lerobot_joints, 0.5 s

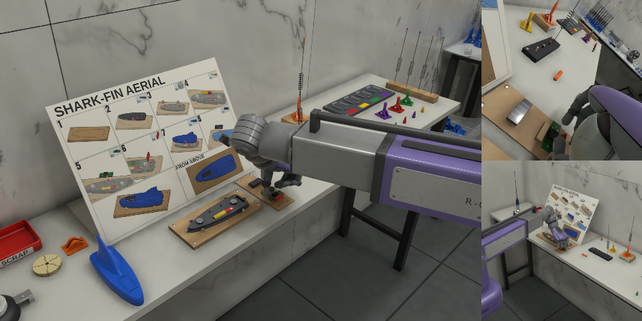R joints -13 87 126 -36 -96 104, 651 25 19, 0 0 -100, -4 -100 0, 5, tips 17 30 104, 18 65 105, 6 36 86, -8 31 78, -18 32 70. Torso joints 558. Base. Camera 161 682 629, 57 -62 -54, -73 -68 0
{"j1.pos": -12.9, "j2.pos": 86.5, "j3.pos": 126.4, "j4.pos": -35.6, "j5.pos": -96.2, "j6.pos": 104.4, "grip.pos": 6, "thumb_x.pos": 17.5, "thumb_y.pos": 30.1, "thumb_z.pos": 103.6, "index_x.pos": 18.2, "index_y.pos": 64.7, "index_z.pos": 104.8, "middle_x.pos": 6.2, "middle_y.pos": 36.1, "middle_z.pos": 86.0, "ring_x.pos": -8.4, "ring_y.pos": 31.1, "ring_z.pos": 78.1, "little_x.pos": -18.2, "little_y.pos": 32.0, "little_z.pos": 70.1, "t1.pos": 557.5, "forward.pos": 0.0, "left.pos": 0.0, "turn_left.pos": 0.0}

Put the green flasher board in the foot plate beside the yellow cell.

{"j1.pos": -13.0, "j2.pos": 85.2, "j3.pos": 126.9, "j4.pos": -36.0, "j5.pos": -94.8, "j6.pos": 104.5, "grip.pos": 6, "thumb_x.pos": 17.5, "thumb_y.pos": 29.5, "thumb_z.pos": 103.7, "index_x.pos": 18.2, "index_y.pos": 65.6, "index_z.pos": 105.1, "middle_x.pos": 6.1, "middle_y.pos": 36.6, "middle_z.pos": 86.6, "ring_x.pos": -8.8, "ring_y.pos": 31.2, "ring_z.pos": 77.5, "little_x.pos": -17.3, "little_y.pos": 32.1, "little_z.pos": 70.4, "t1.pos": 557.5, "forward.pos": 0.0, "left.pos": -0.1, "turn_left.pos": 0.0}
